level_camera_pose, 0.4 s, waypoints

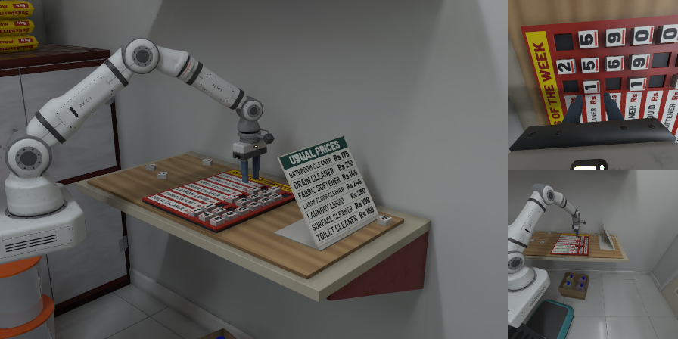R -19 564 1642, 0 100 0, -67 0 -74, 39. Base. Camera 1501, 0 31 95, 100 1 0
R495641660500600500433500426039 B500500500

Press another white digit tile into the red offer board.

R461636681501600500459500409042
